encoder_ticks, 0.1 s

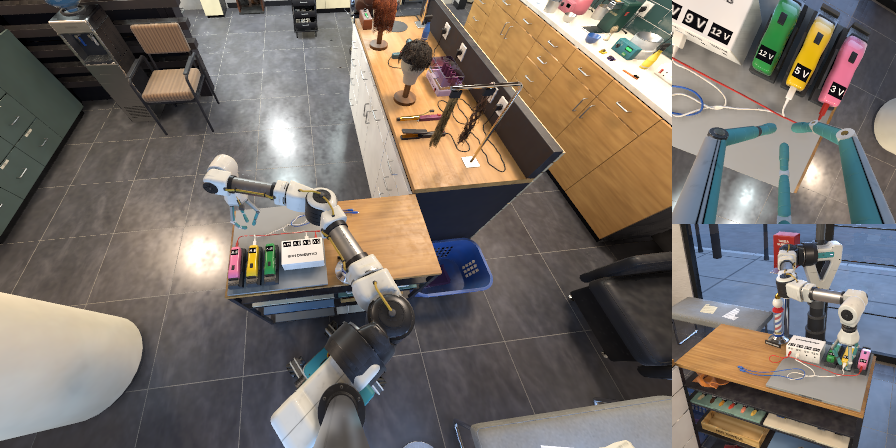R joints 87 20 -79 61 92 -98 -8, 696 -117 114, -15 11 -98, 64 76 -2, 27, tips 0 -20 200, 17 10 199, -17 10 199. Torso joints 369. Base. Head -42 60. Camera 53 -48 1027, 37 -33 -87, -67 -74 0
3039,2270,1145,2737,3094,930,1953,27,0,-20,200,17,10,199,-17,10,199,369,0,0,2048,1570,2731

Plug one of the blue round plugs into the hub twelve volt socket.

3031,2411,1131,2902,3101,944,1889,28,0,-21,200,17,10,200,-17,10,199,368,0,0,2048,1570,2731
